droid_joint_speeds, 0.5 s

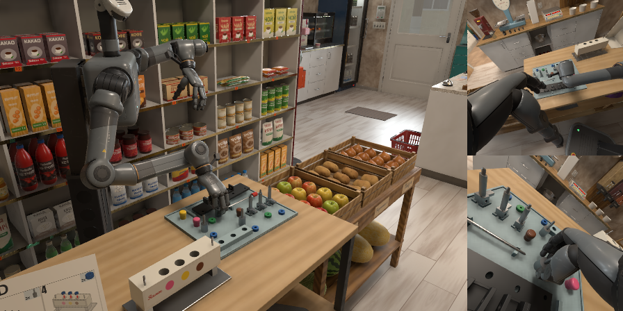R joints -16 36 -23 120 -12 -90 91, 404 -349 900, 0 0 -100, 48 -88 0, 25, tips 17 26 124, 25 68 125, 6 67 124, -13 40 66. L joints 78 64 -58 127 -82 65 -136, 320 -35 1220, -37 -12 -92, -69 69 19, 96, tips 17 13 122, 29 -106 123, 6 -107 125, -18 -107 121. Torso joints 783. Base. Camera 259 -1512 1616, 16 90 -40, 99 -17 0

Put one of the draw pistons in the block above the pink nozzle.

[0.00, 0.00, 0.00, 0.00, 0.00, 0.00, 0.00, 0.96, 0.002, 0.020, -0.004, -0.001, -0.009, 0.000, 0.000, -0.007, 0.000, 0.000, 0.000, 0.000, 0.00, 0.00, 0.00, 0.00, 0.00, 0.00, 0.00, 0.00, 0.000, 0.000, 0.000, 0.000, 0.000, 0.000, 0.000, 0.000, 0.000, 0.000, 0.000, 0.000, 0.000, 0.000, 0.000, 0.000]
